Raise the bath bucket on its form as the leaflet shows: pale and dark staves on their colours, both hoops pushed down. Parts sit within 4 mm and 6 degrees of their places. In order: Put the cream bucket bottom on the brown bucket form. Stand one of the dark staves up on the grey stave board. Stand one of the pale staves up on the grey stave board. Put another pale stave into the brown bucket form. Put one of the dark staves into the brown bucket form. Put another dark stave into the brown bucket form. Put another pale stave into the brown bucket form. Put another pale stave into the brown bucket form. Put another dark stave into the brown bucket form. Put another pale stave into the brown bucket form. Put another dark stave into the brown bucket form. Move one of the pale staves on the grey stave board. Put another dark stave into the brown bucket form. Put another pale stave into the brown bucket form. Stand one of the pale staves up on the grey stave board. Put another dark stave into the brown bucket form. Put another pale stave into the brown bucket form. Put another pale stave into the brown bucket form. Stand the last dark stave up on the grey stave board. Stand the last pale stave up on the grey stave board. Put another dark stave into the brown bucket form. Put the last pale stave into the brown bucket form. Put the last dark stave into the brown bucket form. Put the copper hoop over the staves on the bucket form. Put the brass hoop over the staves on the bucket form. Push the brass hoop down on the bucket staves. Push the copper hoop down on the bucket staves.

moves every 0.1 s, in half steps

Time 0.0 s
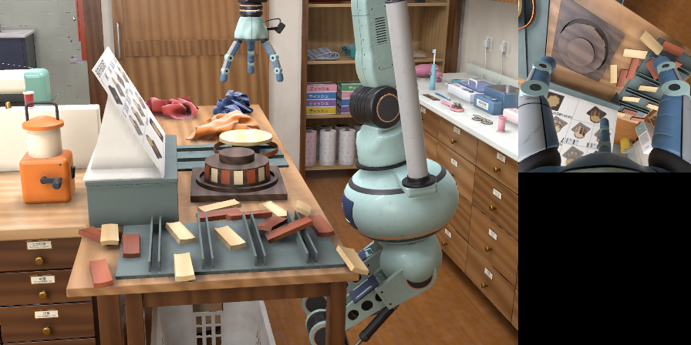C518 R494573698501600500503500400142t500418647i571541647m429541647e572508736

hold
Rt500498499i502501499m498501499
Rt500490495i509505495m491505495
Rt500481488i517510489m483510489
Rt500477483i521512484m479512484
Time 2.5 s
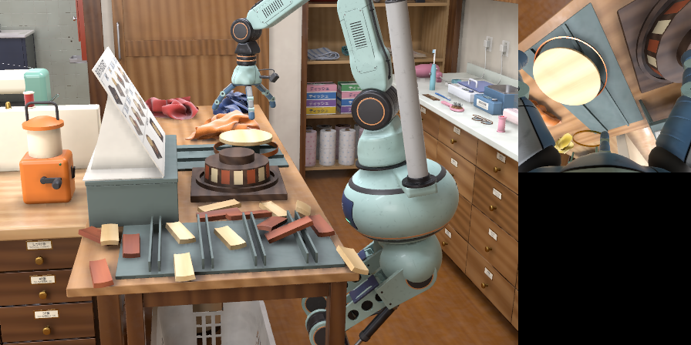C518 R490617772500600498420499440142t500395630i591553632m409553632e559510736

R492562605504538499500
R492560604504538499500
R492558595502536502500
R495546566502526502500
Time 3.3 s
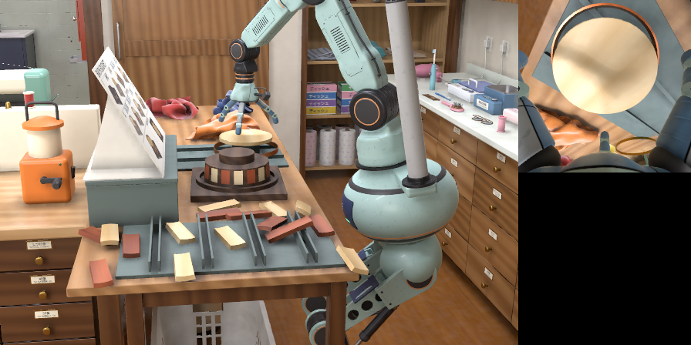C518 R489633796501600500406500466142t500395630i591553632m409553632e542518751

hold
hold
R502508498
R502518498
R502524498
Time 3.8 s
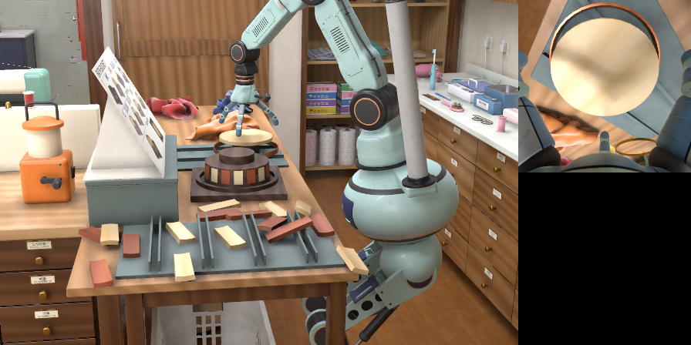C518 R489635795500600500406500466142t500395630i591553632m409553632e541519751

R504528497
R502528500
R502524500
R500520500
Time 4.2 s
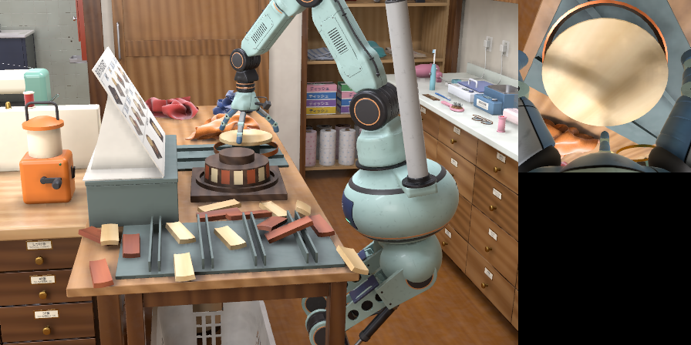C518 R489641795501600500406500466142t500395630i591553632m409553632e539520753

R500514500
hold
R500502500
hold
hold
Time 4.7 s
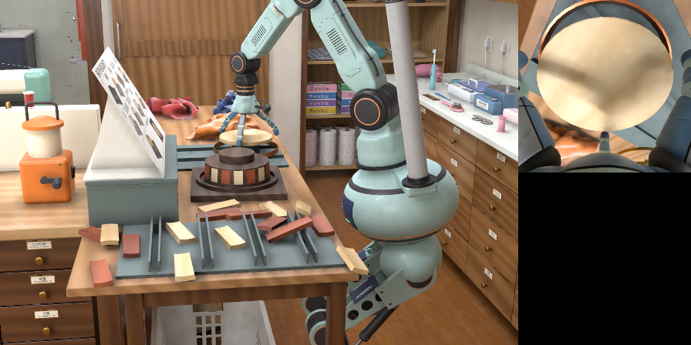C518 R489643795500600500406500466142t500395630i591553632m409553632e538521753

Rt500511509i490494507m510494507
Ri490494508m510494508
Rt500511509i491494507m509494507
Rt500510507i494496505m506496505
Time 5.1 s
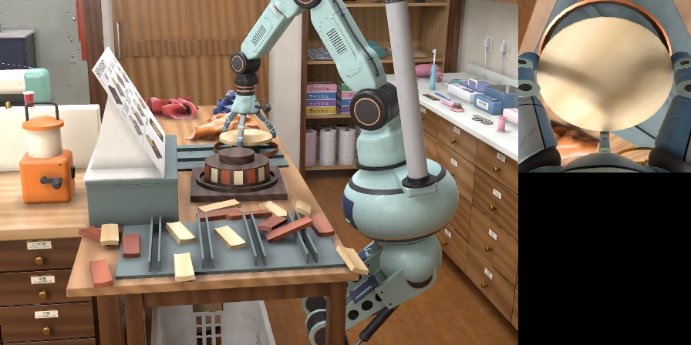C518 R489643795500600500406500466142t500405639i584548638m417548638e538521753

Rt500500499i494496503m506497503
Rt500506502i486492507m514492507
Rt500512504i478487509m522487509
Rt500514506i477487510m523487510
Rt500514506
Ri478488509
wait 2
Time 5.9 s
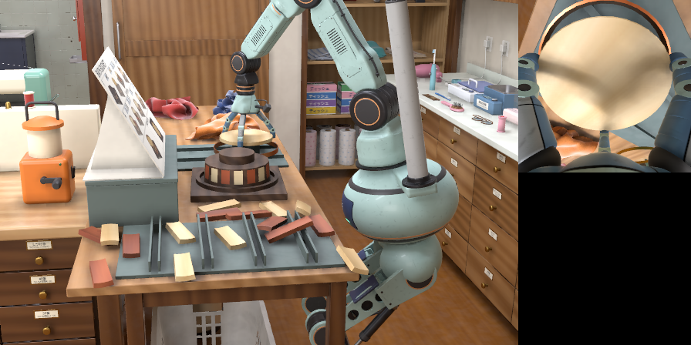C518 R489642795500600500406500466142t500407639i581546639m419546639e538521753

R500492500
R500480498
R500462488
R499450472500496500500
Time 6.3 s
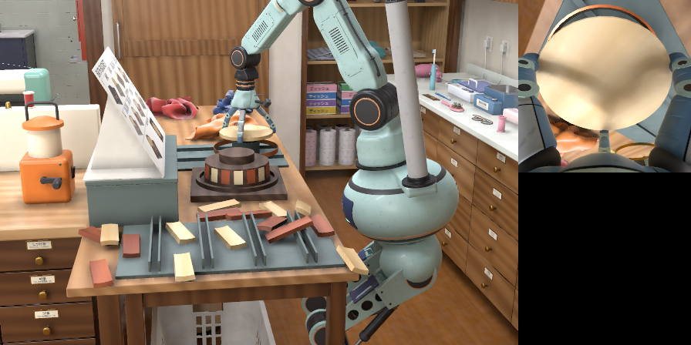C518 R489637793500600500406500466142t500407639i581546639m419546639e540519751

R496438450500492500500
R497432431500488500500
R497434421500488500500
R496442415500488500500
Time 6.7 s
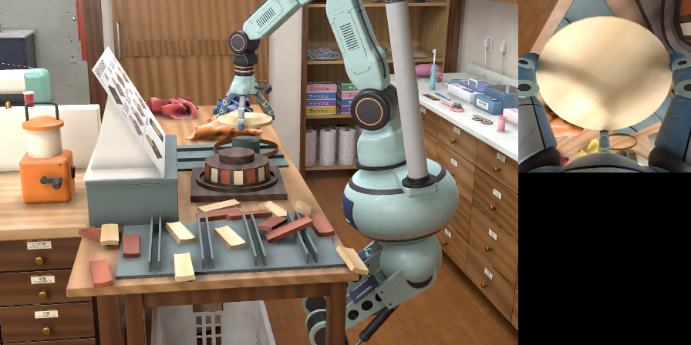C518 R488623779500600501409500458142t500407639i581546639m419546639e550514741

R492462408498486500500
R493482400498486500500
R494494395498488498500
R493498391498488498500
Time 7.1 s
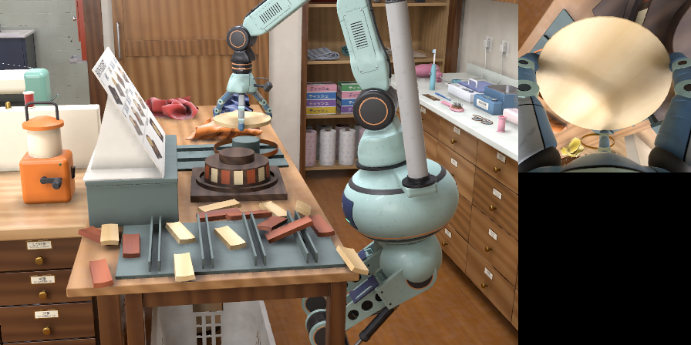C518 R487619757500600501413501450142t500407639i581546639m419546639e557511735

R491500394498488500500t500514506m521489509
R493502391498486500500
R493508391498486500500
R492516398498488500500
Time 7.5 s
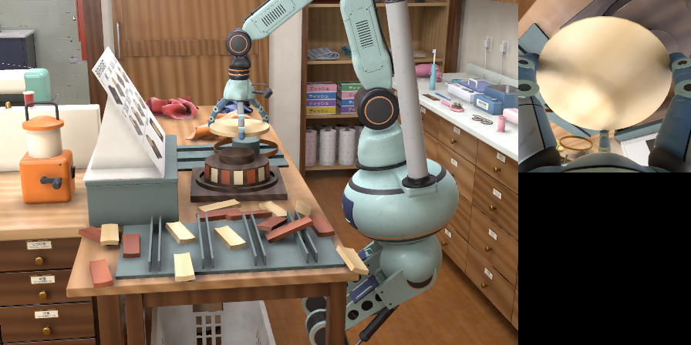C518 R485620734500600501419501442142t500407639i581546639m419546639e559510733

R493522402496488501500
R493524410496488501500
R496524436
R497524464498496500500
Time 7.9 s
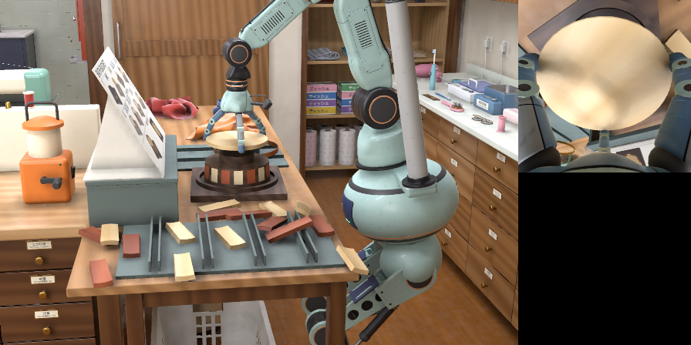C518 R484625718500600501423500437142t500407639i581546639m419546639e555512731

R499520486
R499512496
hold
hold
R500500500
